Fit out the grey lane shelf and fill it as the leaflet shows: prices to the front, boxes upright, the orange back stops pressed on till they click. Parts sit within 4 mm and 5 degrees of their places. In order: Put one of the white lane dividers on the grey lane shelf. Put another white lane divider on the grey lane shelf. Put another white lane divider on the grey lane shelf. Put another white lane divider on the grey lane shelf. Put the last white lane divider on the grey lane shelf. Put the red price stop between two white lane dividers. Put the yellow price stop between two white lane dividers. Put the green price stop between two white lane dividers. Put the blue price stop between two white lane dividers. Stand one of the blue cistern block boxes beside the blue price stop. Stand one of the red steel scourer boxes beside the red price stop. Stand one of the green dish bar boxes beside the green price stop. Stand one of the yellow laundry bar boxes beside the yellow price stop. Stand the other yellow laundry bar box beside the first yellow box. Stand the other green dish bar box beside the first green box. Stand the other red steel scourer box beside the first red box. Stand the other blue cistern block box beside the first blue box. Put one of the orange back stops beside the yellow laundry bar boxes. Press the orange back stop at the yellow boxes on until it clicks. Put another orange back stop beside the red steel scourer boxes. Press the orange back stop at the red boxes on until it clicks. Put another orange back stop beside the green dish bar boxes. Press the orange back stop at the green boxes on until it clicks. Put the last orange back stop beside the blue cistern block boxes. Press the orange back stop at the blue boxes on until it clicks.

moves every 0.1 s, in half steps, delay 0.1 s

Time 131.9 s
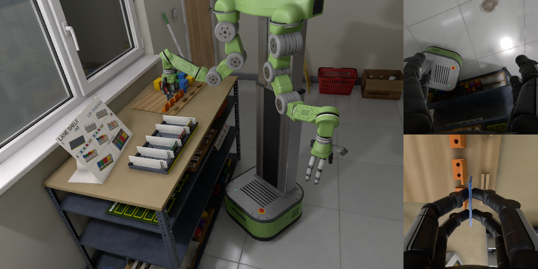C534 R428706685491599506589511457000t519494646i518507646m482507646r482493646e503674665 L601714491500600500435500424126t518574647i518426647m482426647r482574647e584672563

R471498375496498499500
R485500373496496499500
R495500371
R505500372498498498500
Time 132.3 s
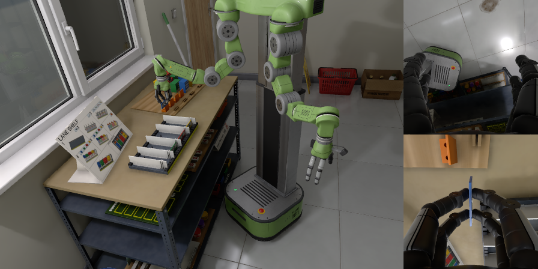C534 R422706659492600505590509458000t519494646i518507646m482507646r482493646e499671659 L601714490500600500435500424126t518574647i518426647m482426647r482574647e584672563

R513500373498498498500
R523498373495496497500
R530498374
R532500376495498497500
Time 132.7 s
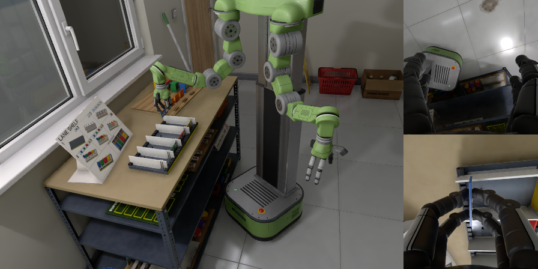C534 R426706633494600504591507460000t519494646i518507646m482507646r482493646e498671651 L601714490500600500435500424126t518574647i518426647m482426647r482574647e584672563

R532500376
R524500375497496496500
R517500374
R511498373495498497500
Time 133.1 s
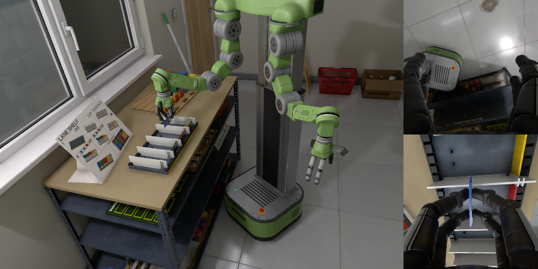C534 R431706606496600504592505461000t519494646i518507646m482507646r482493646e497670643 L601714490500600500435500424126t518574647i518426647m482426647r482574647e584672563

R507498372495498497500
R501498372
R497498373496496499500
R495498373
